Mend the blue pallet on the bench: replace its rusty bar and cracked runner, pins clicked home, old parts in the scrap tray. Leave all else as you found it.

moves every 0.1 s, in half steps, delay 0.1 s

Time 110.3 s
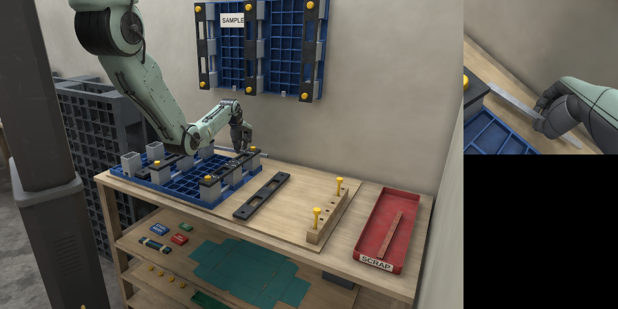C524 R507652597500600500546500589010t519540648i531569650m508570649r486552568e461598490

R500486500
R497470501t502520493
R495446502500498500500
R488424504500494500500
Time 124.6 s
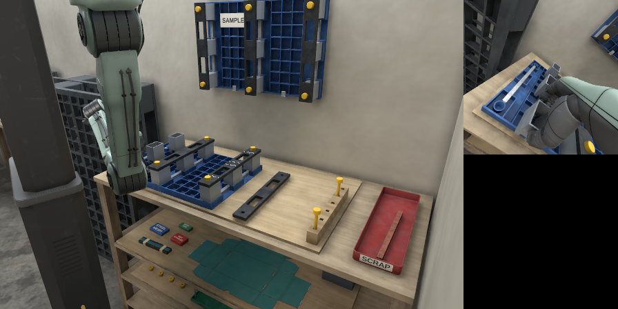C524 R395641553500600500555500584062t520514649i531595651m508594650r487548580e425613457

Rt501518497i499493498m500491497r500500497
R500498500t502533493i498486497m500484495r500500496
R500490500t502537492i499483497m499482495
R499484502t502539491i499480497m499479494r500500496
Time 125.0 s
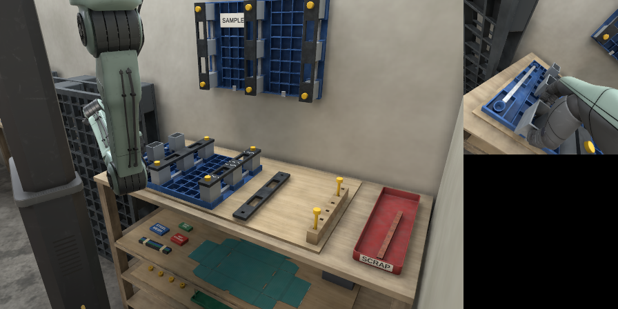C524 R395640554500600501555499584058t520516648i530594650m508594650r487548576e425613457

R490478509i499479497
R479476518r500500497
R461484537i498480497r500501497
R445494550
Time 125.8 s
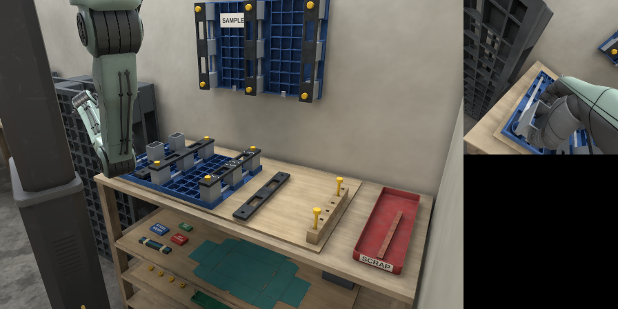C524 R379636568501600500555500584058t519516649i531593650m508593650r487550570e413607473

R491514507
R499506502t503537492i499483497m499481495r500502499
Rt503536492
Rt503535493m499482495
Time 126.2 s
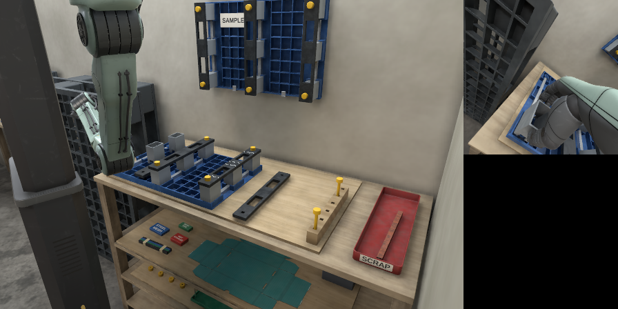C524 R377638570500600500555500584058t520515649i531593650m508593650r487552567e411606474

R501500498i498484497
Rt503534493
R500500500
R500504500
R501510503499500497500t502535492
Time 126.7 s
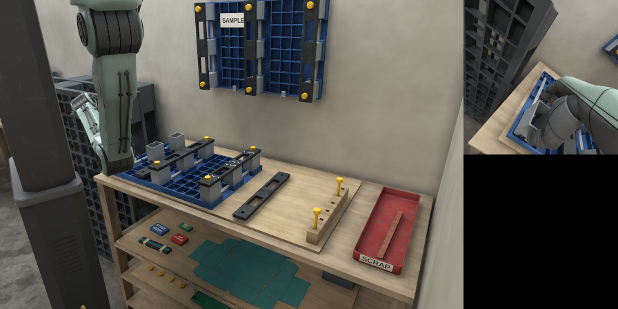C524 R377639570500600500555499584058t520515649i531593650m508593650r487552567e411606474

R502518501
R500524500
R501530496498500499500t502536492i499483497m499481495
R504532495
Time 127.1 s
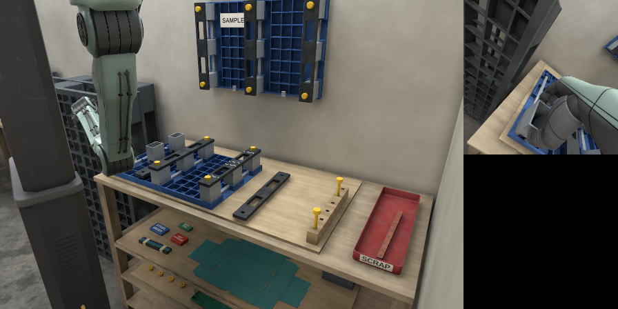C524 R377644570502600499555500584058t520516649i531593650m508593650r487552567e412606474

R504536495
R503538497
R505540493
R505548493497500497500
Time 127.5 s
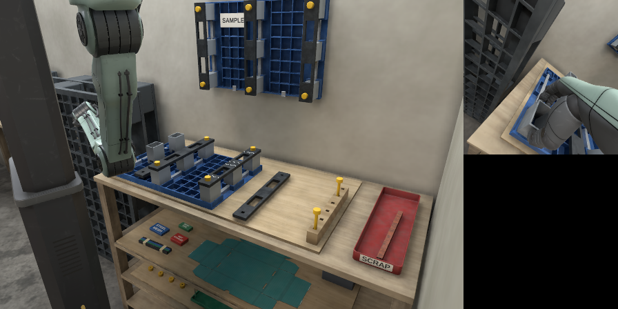C524 R377647570501600500555499584058t520515648i531592650m508592650r487552567e412606473

Rt502539492i498481497m499480495
Rt503539491
R501518496
R501508496498500499500
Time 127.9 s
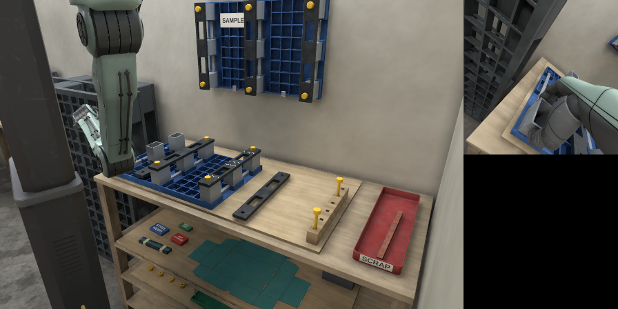C524 R378649570502600500555499584058t520516648i531593650m508592649r487552567e412607473

R501506498
hold
R501506498
Rt503538492
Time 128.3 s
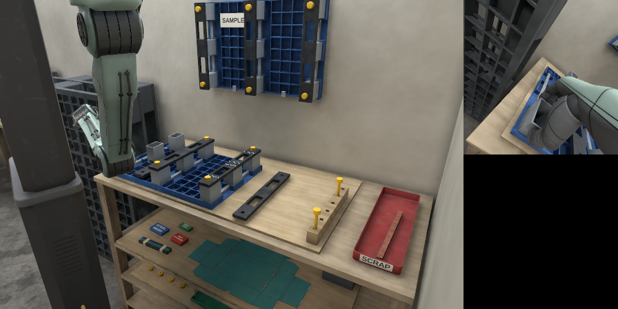C524 R378649570502600500555499584058t520515648i531593650m508592650r487552567e412607473

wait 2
R500504500t501519498i499491499m500490498
R499500502499500502500t500501500i500500501m500499500
Rt500499500i500501500m500501500
hold
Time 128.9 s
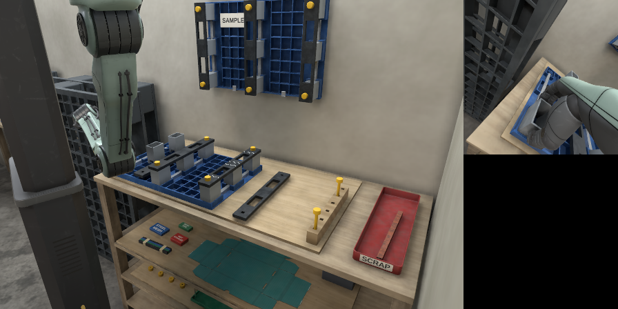C524 R378649570502600500555499584061t519513649i531593650m508593650r487552567e412607473

Ri500501500m500501500
Rt501500500i500501500m500501500
R500498500t501496500i500505500m500505500r500500501
R500496500t500494500i500508500m500509500r500498505
R500488500t500493500i500510500m500511500r500499506
R500476500t500493500i500510500m500510500r500499506
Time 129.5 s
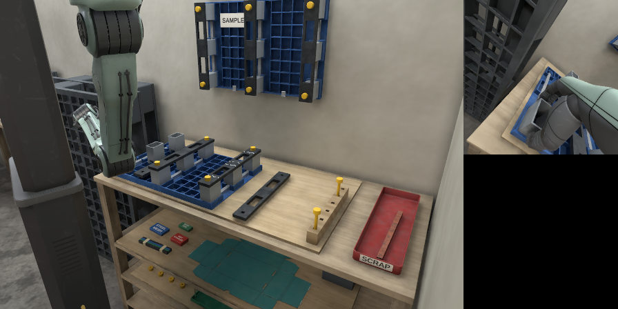C524 R377649570502600499555500584070t520509649i531599650m508599650r487552569e412607473

R500454500t500492500i500510500m500510500r500499506
R502438501t500491500i500511500m500510500r500498505
R517438506t500491500i500509500m500509500r500498505
R536448511
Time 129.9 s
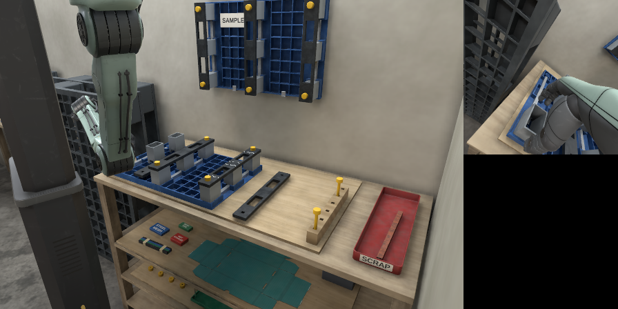C524 R377639570501600500555499584094t520500649i531612650m508612650r487550577e411606475

R563464521500500500500
R585478529
R595486531
R595486531501500503500
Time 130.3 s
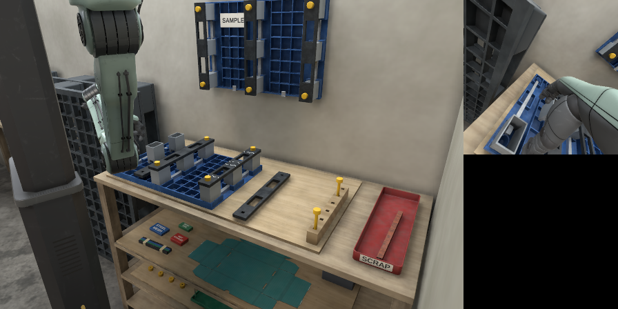C524 R390631574501600500555500584105t520494649i531618650m508617650r487548580e415606477

R588488528
R578492525
R553510518
R526524510
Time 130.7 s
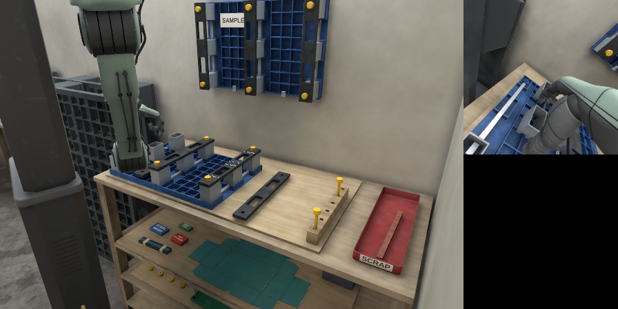C524 R410628581499600500555500584105t520494649i531618650m508618650r487548580e423606479

R509520503501498498500
R502508501
hold
hold
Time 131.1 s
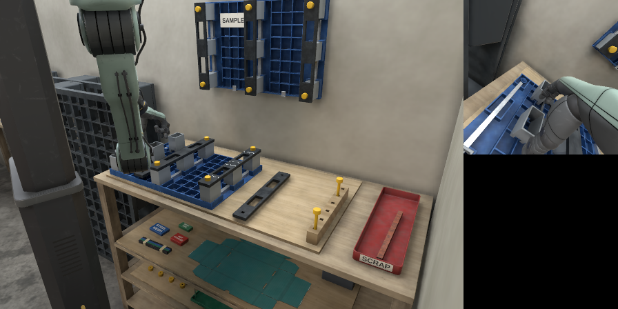C524 R414632582500600500554500584105t520494649i531618650m508618650r487548580e424607478

hold
R500512500t500504500i500498500m500497500
R501526498t500507500i500494500m500493500
R503530499t500510500i500491500m500490500
